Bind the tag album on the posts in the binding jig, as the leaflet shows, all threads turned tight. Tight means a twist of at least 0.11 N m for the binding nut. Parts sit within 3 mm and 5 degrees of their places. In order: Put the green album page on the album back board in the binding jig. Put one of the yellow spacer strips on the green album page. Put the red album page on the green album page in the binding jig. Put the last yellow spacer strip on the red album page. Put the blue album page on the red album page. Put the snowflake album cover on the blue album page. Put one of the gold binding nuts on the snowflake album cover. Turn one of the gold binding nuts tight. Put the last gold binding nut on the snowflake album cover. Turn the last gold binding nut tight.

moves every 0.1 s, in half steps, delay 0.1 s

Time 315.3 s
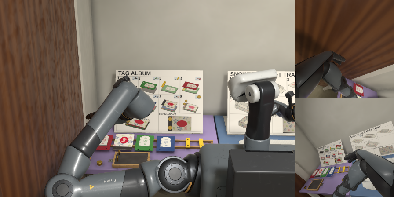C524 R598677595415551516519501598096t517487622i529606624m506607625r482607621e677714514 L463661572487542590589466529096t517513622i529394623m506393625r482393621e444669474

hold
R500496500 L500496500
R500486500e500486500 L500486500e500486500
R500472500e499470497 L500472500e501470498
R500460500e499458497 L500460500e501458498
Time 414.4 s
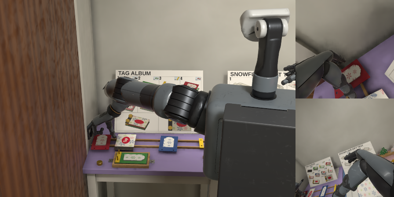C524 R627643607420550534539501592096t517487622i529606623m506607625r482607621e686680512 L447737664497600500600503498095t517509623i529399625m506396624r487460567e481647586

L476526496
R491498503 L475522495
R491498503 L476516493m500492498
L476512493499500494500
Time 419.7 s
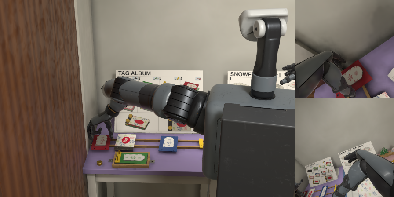C524 R626643608420551533539501592096t517487622i529606623m506607625r482607621e687680512 L445736663498600500600502498079t517504624i528403625m506412626r487460567e480645585

Lt500501500i500499500m500481496
L482492498t500506499i500496500m500474494
L483490496m500473493
Li500497500m500474493
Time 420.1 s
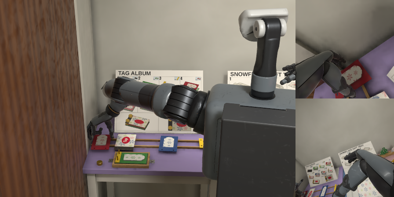C524 R626643608420550533539501592096t517487622i529606623m506607625r482607621e687680512 L446736663499600500600501498088t517507623i528400625m506404625r487460567e480645585

L479490495i500498500m500478493
Li500498500
L476488496
R497498498
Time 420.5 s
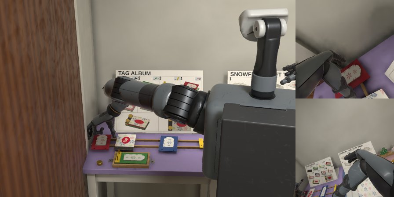C524 R627643608420551533539501592096t517487622i529606623m506607625r482607621e687680512 L447736664499600500600501498096t517509623i529397625m506396624r487460567e480645585

Lm500484494
L476490496
hold
L476492496m500485494
L472498495
L470506494m500485495
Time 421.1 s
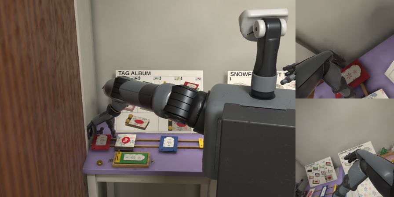C524 R627643607420550533539501592096t517487622i529606623m506607625r482607621e687680512 L447736664499600500600501498096t517509623i529399625m506395624r487460567e480645585

L467512495m500486495
R489498502 L466518494
L466524494
L466528494m500486496
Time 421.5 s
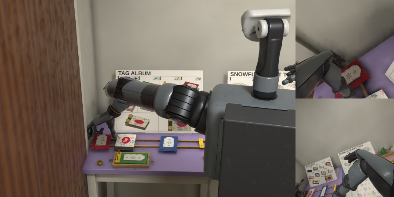C524 R628642607420550534540501592096t517487622i529606623m506607625r482607621e687680512 L447737664496600501600504499096t517509623i529399625m506396624r487460567e482647586

L466528494
L464522492
R488498504 Lm500486496
hold
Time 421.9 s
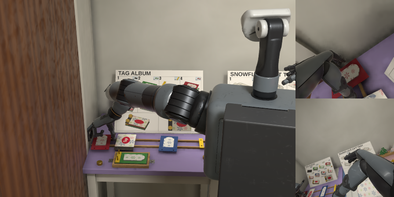C524 R628643607420550534540501592096t517487622i529606623m506607625r482607621e687680512 L446739664495600501600505498095t517509623i529399625m506397624r487460567e484649587

R485498504
L465512491m500485496
L467510492t500494501i500501500m500496499
R488500504 L474500492498500496500t500492501i499507500m500507500
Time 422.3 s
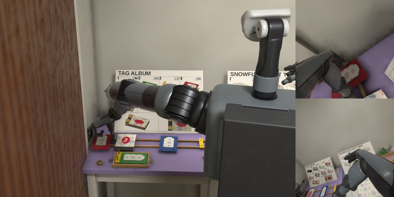C524 R628642607420550534540501592096t517487622i529606623m506607625r482607621e687680512 L446740664495600501600505498095t517509623i529399625m506397625r487460567e483649587

L482490490499502502500i499510500m500511500
L490490490t500495500i499507499m500508499
L497490491499500497500t500496500i500500499m500502499
R502498494 L500494493t500496500i500501500
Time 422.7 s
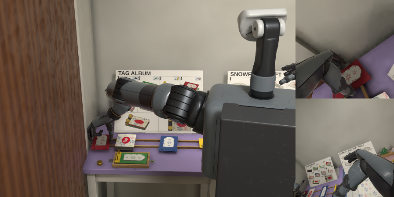C524 R625643608421551533539501592096t517487622i529606623m506607625r482607621e687680512 L445738663492600500600508497074t517501624i528409625m506413625r487460567e481646585

R505498496 L504498501t500499500i500499500m500498500
L503504502t500496501i500502500m500500499r500500499
L503504502t500492501i500504500m500503500r500500497
R501500498 L503504502t500490501i500505500m500504500
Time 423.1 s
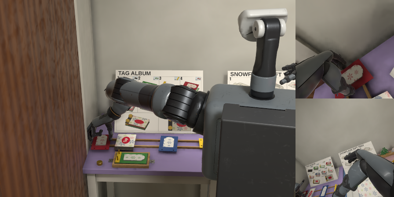C524 R626642608420551533539501592096t517487622i529606623m506607625r482607621e687680512 L445738662493600500600507498070t517497624i528409625m506412624r487460566e481646585

L503504502m500503500r500500497
Lt500504499i500499499m500496500r500500502
R500500500 Lt500507499
L498502499
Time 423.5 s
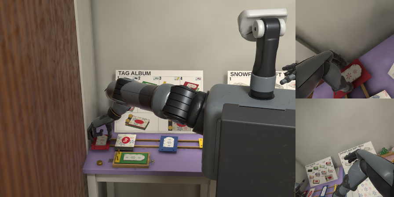C524 R626642607420551533539501592096t517487622i529606623m506607625r482607621e687680512 L446739663493600500600507498063t517492624i527412625m506413624r487460565e482647586

hold
hold
R497500501 L498498496
L502500497
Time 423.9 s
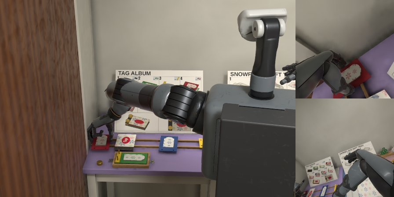C524 R626642607421551533539501592096t517487622i529606623m506607625r482607621e687680512 L446739663494600500600506498070t517497624i527411624m506410624r487460566e481647586

L512502501
L515502503501500498500
L511504502
L504504501
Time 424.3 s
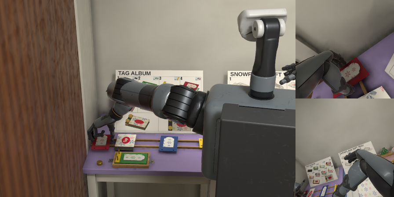C524 R626642607421551533539501592096t517487622i529606623m506607625r482607621e687680512 L448739663494600500600506498070t517497624i527411624m506410624r487460566e481647586

L503504499
hold
L500502500
hold
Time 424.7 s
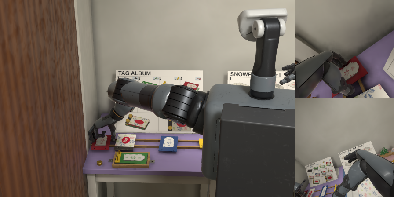C524 R626642607421551533539501592096t517487622i529606623m506607625r482607621e687680512 L448740663494600500600506498070t517497624i527411624m506410624r487460566e482647586

hold
L503500499
L506500499
L510500500
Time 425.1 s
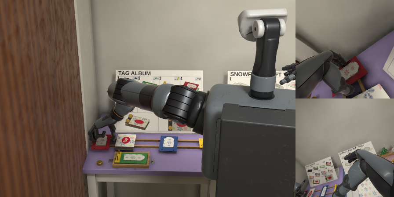C524 R626642607421551533539501592096t517487622i529606623m506607625r482607621e687680512 L449740663494600500600506498070t517497624i527411624m506410624r487460566e482647586

L513500499
L513500499
L510500500
L510500500
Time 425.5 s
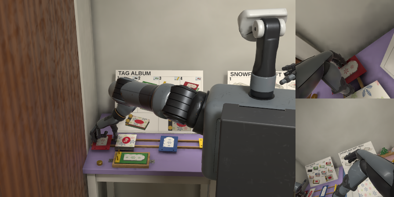C524 R626642607420551533539501592096t517487622i529606623m506607625r482607621e687680512 L451740663494600500600506498070t517497624i527410624m506410624r487460566e482646586

L513500499m500500501
L513500499
L513500499
L513500499i500500501m500502500
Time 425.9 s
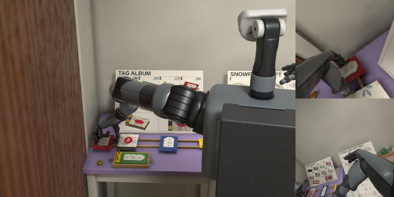C524 R626642607420551533539501592096t517487622i529606623m506607625r482607621e687680512 L454740662494600500600506498071t517497624i528410624m506408625r487460566e481646586

L512500501500500500500
L510500500
L513500499
L508500498
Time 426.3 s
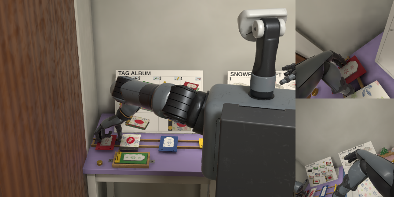C524 R626642607421551533539501592096t517487622i529606623m506607625r482607621e687680512 L456740662494600500600506498070t517497624i527410625m506410625r487460566e482645586

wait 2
L500500500
Lt500506500i501494500m500493500
L494498501t500507500i501492500m500490500
L489496502t500507500
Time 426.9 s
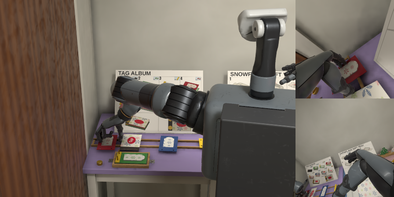C524 R626642607421551533539501592096t517487622i529606623m506607625r482607621e687680512 L456740662494600500600506498076t517499624i528407625m506407625r487460566e482645586

L487498501m500497499
L487500501
L490500500
L493500500
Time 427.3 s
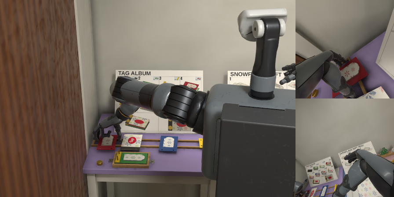C524 R626642607421551533539501592096t517487622i529606623m506607625r482607621e687680512 L454740663494600500600506498086t516505624i528402625m506402624r487460566e482646586

L497504501499502497500
L499508502501502496500
L497510501499502494500
L498508499499500494500
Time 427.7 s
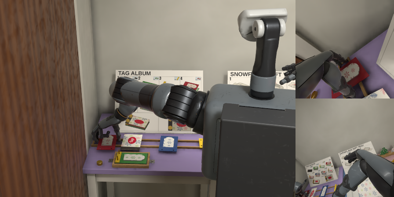C524 R626642607421551533539501592096t517487622i529606623m506607625r482607621e687680512 L453741663496600500600504497086t516505624i528402625m506402624r487460566e482647586

L500506500
L502504501
hold
hold
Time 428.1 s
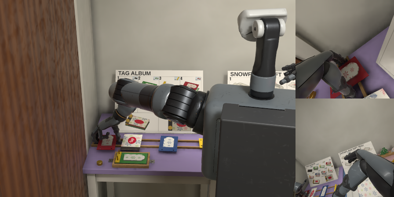C524 R626642607421551533539501592096t517487622i529606623m506607625r482607621e687680512 L453742663498600500600502497086t516505624i528402625m506402624r487460566e482648586

hold
L498500499t500496500i500504500m500506501
Lt500490500i499509500m500511501
Lt500490499i499510499m500510500
Lt500499500i500499500m500500499
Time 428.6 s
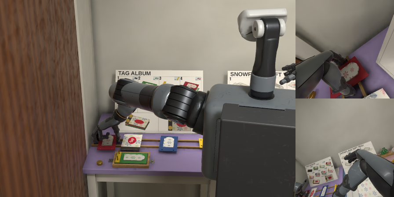C524 R626642607421551533539501592096t517487622i529606623m506607625r482607621e687680512 L453742663498600500600502497076t516501623i528408625m506408625r487460566e482648586

Lt501494501i500498500m500500499r500500497
Lt501492502i500499501
Lt501491501i500504500m500505500
Li500505500m500507500r500500497
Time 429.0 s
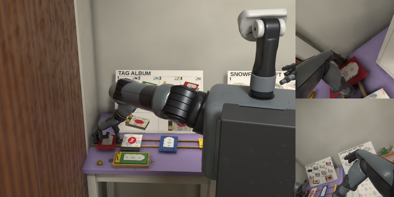C524 R626642607421551533539501592096t517487622i529606623m506607625r482607621e687680512 L453742663498600500600502497077t517499624i528406625m506406624r487460564e482648586

Lt500494500
Lt500493500m500506500r500500497
Lm500505500r500500497
hold
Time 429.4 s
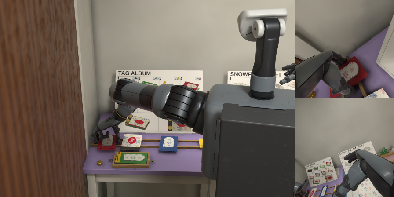C524 R626642607421551533539501592096t517487622i529606623m506607625r482607621e687680512 L453742663498600500600502497076t517500623i528407625m506408624r487460560e482648586

Lt500491501m500504500r500499497
L501490498t500489501m500505500
L501472498500502500500i500504501
L502454497500510500500t500488501i500505501m500507500r500499499
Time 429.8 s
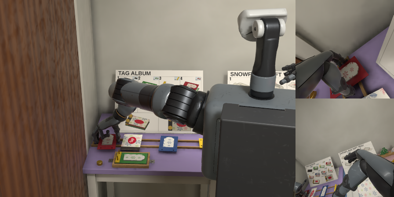C524 R626643608421551533539501592096t517487622i529606623m506607625r482607621e687680512 L453740663498600500600502496076t517499624i528407625m506407624r487459558e481645585

L507446490500526500500
L517454478500540500500r500499499
L529472461500550500500
L537490453500556500500
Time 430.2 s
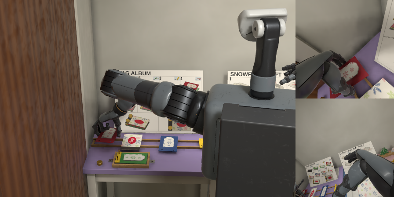C524 R626642607420551533539501592096t517487622i529606623m506607625r482607621e687680512 L457730658498600501595502469076t516499624i528407625m506408625r486458557e470634576

L537498453498556499500
L536500457498556499500
L535500459500558500500
L534502458500558500500
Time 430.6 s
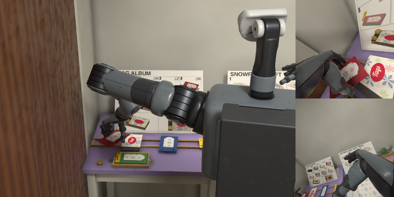C524 R626643608420551533539501592096t517487622i529606623m506607625r482607621e687680512 L465730649498600501574502432076t516499624i528407625m506408625r486458556e462625566

L534500458498558499500
L533500459499558497500
L534500458499558497500
L535500456500556500500
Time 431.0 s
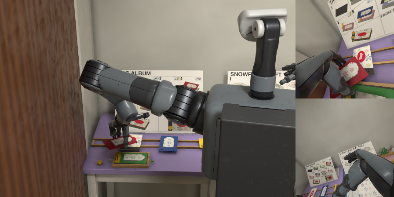C524 R626642607420551533539501592096t517487622i529606623m506607625r482607621e687680512 L472730639500600501538501407076t516499624i528407625m506408625r486458556e459620557

L537500453500556500500
L538502451498552499500
L538500455498542499500
L530504463500528500500
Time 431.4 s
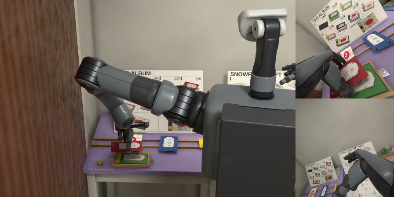C524 R626642607420551533539501592096t517487622i529606623m506607625r482607621e687680512 L480730629500600500500500400076t516499624i528407625m506408625r486458556e457615551

L520514475501514498500
L512516486
L505510496498500499500
hold
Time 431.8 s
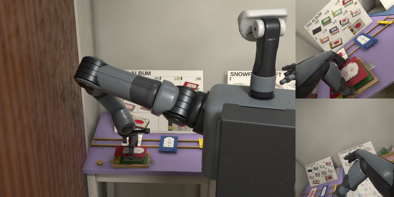C524 R626642607421551533539501592096t517487622i529606623m506607625r482607621e687680512 L483732625501600501494501400076t516499624i528407625m506408625r486458556e457616551

hold
hold
L502502501500502500500
L502506501
L502508501
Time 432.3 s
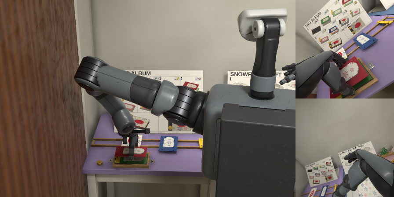C524 R626642607421551533539501592096t517487622i529606623m506607625r482607621e687680512 L483733625501600500493500400076t516499624i528407625m506408625r486458556e457616551

L500508500
L500506500
L501506498t502488501
L501508498
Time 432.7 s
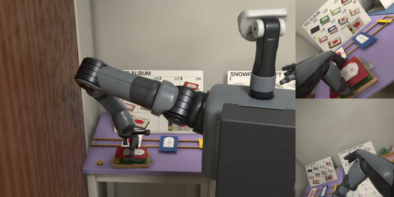C524 R626642607421551533539501592096t517487622i529606623m506607625r482607621e687680512 L483735625501600500493500400076t516499624i528407625m506408625r486458556e457617552

L500508500
hold
hold
hold
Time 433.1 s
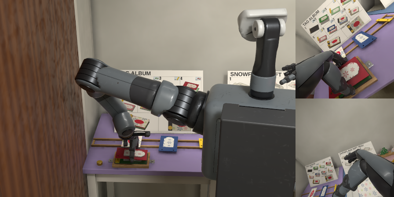C524 R626642607421551533539501592096t517487622i529606623m506607625r482607621e687680512 L483736625501600500493500400076t517499624i528407625m506408625r486458556e458618553

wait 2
L499500502t500488500
L497500501
L499500497
L501500496
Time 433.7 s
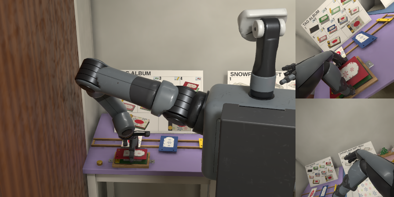C524 R626642607421551533539501592096t517487622i529606623m506607625r482607621e687680512 L483736625501600500493500400075t517499623i528407625m506408625r486458556e458618553

L502500497
L503500499
hold
L503500502
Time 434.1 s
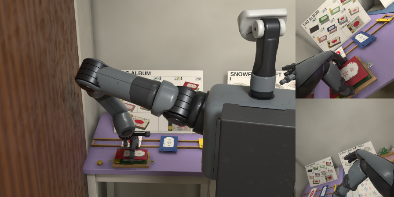C524 R626642607421551533539501592096t517487622i529606623m506607625r482607621e687680512 L483736625501600500493500400075t517499623i528407625m506407625r486458556e458618553

L501500503
L498500503
hold
L499500497
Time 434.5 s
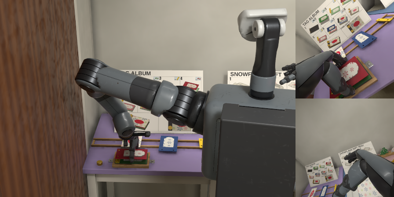C524 R626642607421551533539501592096t517487622i529606623m506607625r482607621e687680512 L483736626501600500493500400075t517499623i528407625m506407625r486458556e458618553

hold
hold
L500500500
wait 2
L500506500
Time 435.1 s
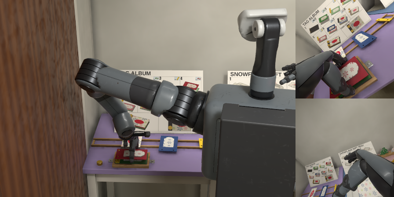C524 R626642607421551533539501592096t517487622i529606623m506607625r482607621e687680512 L483736625501600500493500400075t517499623i528407625m506407625r486458556e458618553

L500510500
L500510500
L500508500
hold
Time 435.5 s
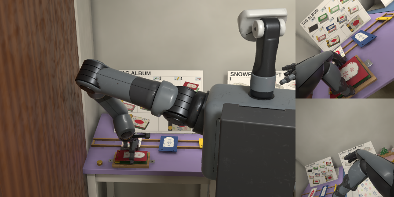C524 R626642607421551533539501592096t517487622i529606623m506607625r482607621e687680512 L483738625501600500493500400075t517499623i528407625m506407625r486458556e458619554

hold
L500500500
hold
Lt500491501i500504500m500505500
Lt500497500i500501500m500502500
Lt500501500i500499500m500499500
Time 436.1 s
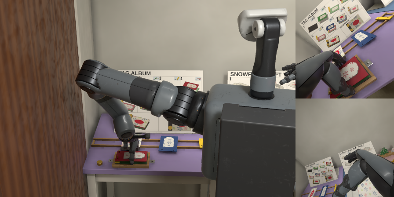C524 R626642607421551533539501592096t517487622i529606623m506607625r482607621e687680512 L483739625501600500493500400076t517500623i528407625m506407625r486458556e458619554

Lt500501500i500498500
Lt500502500i500498500m500498500
Lt500502500i500498500m500497500
Lt500505500i500495500m500495500r500501502
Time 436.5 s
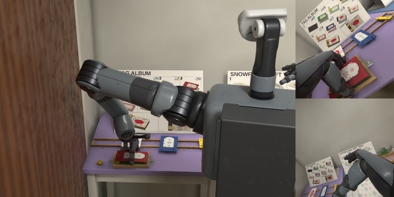C524 R626642607421551533539501592096t517487622i529606623m506607625r482607621e687680512 L483739625501600500493500400081t516502623i528405625m506405625r486458556e458619554

Li500497500r500501505
Lt500502500r500501505
Lr500501505
Lr500501505
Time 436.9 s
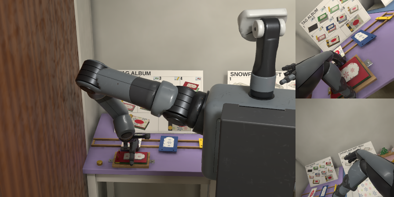C524 R626642607421551533539501592096t517487622i529606623m506607625r482607621e687680512 L483738625501600500493500400088t516506623i528402625m506401625r487459562e458619554

Lr500501505
hold
Li500499500
hold
L500496500
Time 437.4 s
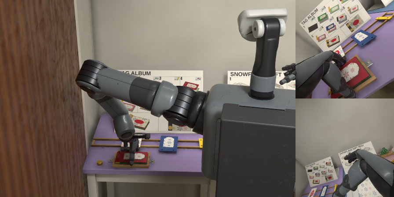C524 R626642607421551533539501592096t517487622i529606623m506607625r482607621e687680512 L483738625501600500493500400088t516505623i528401625m506401625r487460567e458619554

L501478498
L506460502
L529456510
L559464523
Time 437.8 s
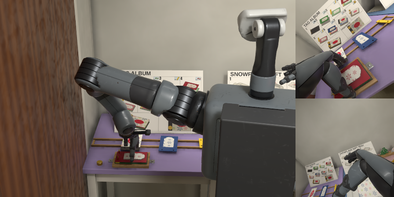C524 R626642607421551533539501592096t517487622i529606623m506607625r482607621e687680512 L486732626501600501494501400088t516505623i528401625m506401625r487460567e457616552

R502500501 L587480535
L605494545e514528553
L613500548e523534566
L614498549500500500500e529536571
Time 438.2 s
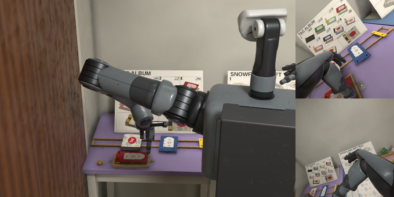C524 R626642608421551533539501592096t517487622i529606623m506607625r482607621e687680512 L507729635501600500493500400088t516505623i528401625m506401625r487460567e461621562

L612498545
L614498546
L613500548500500500500
L612498549
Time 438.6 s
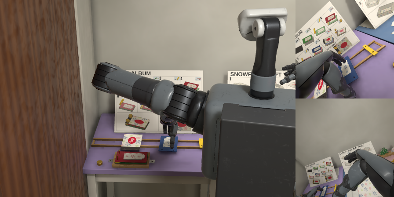C524 R626642607421551533539501592096t517487622i529606623m506607625r482607621e687679512 L531729645501600500494500400088t516505623i528401625m506401625r487460567e470630577

L611500547
L611500544501500498500
L592508536
L566516528
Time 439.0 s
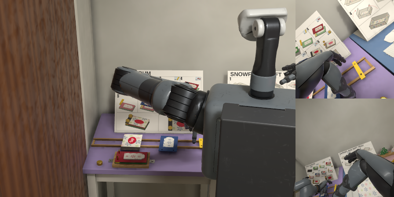C524 R626642608421551533539501592096t517487622i529606623m506607625r482607621e687679512 L554730654501600500494500400088t516505623i528401625m506401625r487460567e484638589

L534526514
L509528504
L498520499
hold
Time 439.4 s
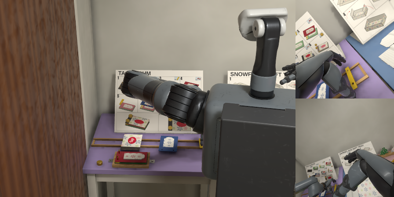C524 R626642608421551533539501592096t517487622i529606623m506607625r482607621e687679512 L559735656501600500494500400088t516505623i528401625m506401625r487460567e489642592

hold
hold
L501506503
L501514503
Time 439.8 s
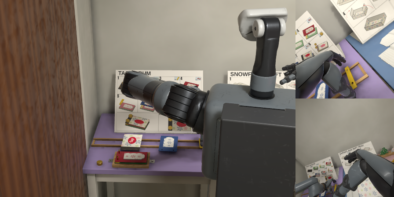C524 R626642607420551533539501592096t517487622i529606623m506607625r482607621e687679512 L559736656501600500494500400088t516505623i528401625m506401625r487460567e489643592

L500520500
L500518500
L500518500
L500516500
